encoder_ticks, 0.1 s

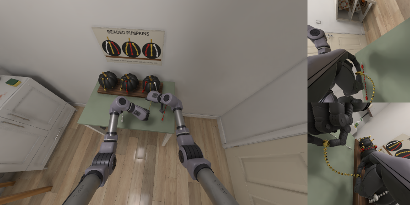R joints 33 -8 55 -143 56 98, 649 22 894, 35 10 -93, 37 90 23, 2, tips 15 34 108, 22 56 109, 5 45 63, -12 43 56, -28 40 50. L joints 26 2 68 -128 98 22, 536 48 903, 50 -52 -69, 80 58 15, 1, tips 15 -34 108, 22 -55 109, 5 -45 63, -12 -43 55, -28 -40 51. Torso joints 575. Base. Head 0 60. Camera 227 0 1592, 50 0 -87, 0 -100 0
2427,1952,2675,424,2684,3168,2,15,34,108,22,56,109,5,45,63,-12,43,56,-28,40,50,2348,2071,2822,592,3165,2297,1,15,-34,108,22,-55,109,5,-45,63,-12,-43,55,-28,-40,51,575,0,0,2048,2049,2730

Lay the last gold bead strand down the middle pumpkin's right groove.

2464,1950,2656,428,2749,3239,0,16,40,106,22,50,106,5,45,63,-12,43,56,-28,40,51,2348,2082,2842,590,3177,2208,0,15,-39,106,22,-50,106,5,-45,63,-12,-43,55,-27,-39,51,575,0,0,2048,2049,2730
